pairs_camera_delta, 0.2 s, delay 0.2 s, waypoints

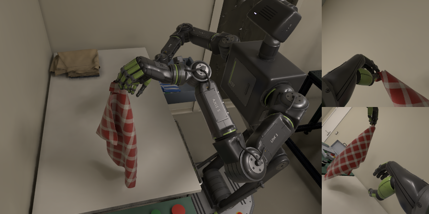R -115 -64 1113, -47 88 0, -36 -20 -91, 43, tips 14 18 124, 21 76 126, 4 76 126, -13 77 122, -28 78 109. L -110 -69 714, -84 53 15, 51 63 59, 0, tips 15 -47 122, 22 -58 125, 4 -51 123, -13 -51 122, -28 -53 109. Base. Camera 1759, 6 -75 -66

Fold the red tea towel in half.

R: position x=+0 y=-3 z=+0 rotation rx=-1.0 ry=-1.2 rz=+0.3 grip=-1 thumb thumb_x=+0 thumb_y=+0 thumb_z=+0 index index_x=+0 index_y=-2 index_z=+0 middle middle_x=+0 middle_y=-2 middle_z=+0 ring ring_x=+0 ring_y=+0 ring_z=+0 little little_x=+0 little_y=+0 little_z=+0 | L: position x=+0 y=-8 z=-5 rotation rx=-0.9 ry=-0.9 rz=+1.7 thumb thumb_x=+3 thumb_y=-14 thumb_z=-7 index index_x=-2 index_y=+12 index_z=-5 middle middle_x=+0 middle_y=+1 middle_z=-1 ring ring_x=+0 ring_y=-1 ring_z=+0 little little_x=+0 little_y=-1 little_z=+0 | base forward=+0 left=+0 turn_left=+0.0
